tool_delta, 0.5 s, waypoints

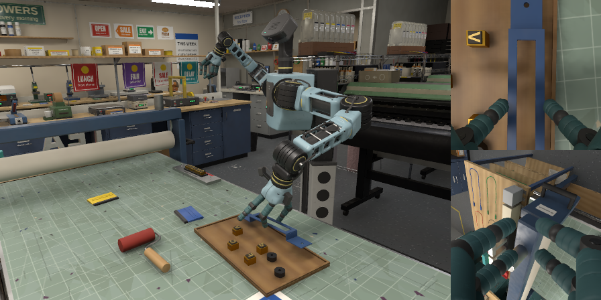R -113 59 1841, -52 82 24, 63 56 -53, 18, tips 19 -17 131, 19 17 131, -19 17 131, -19 -17 131. L 117 441 868, -20 93 31, 85 0 53, 112, tips 19 92 115, 19 -92 115, -19 -25 131, -19 26 131. Base. Camera 514, -1 26 97, 100 3 0

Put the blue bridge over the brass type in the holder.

R500500500500500500499t500500499i500500501m500500501r500501499 L509500489500500500500t500500500i500500499m500513497r500487497 B500500500
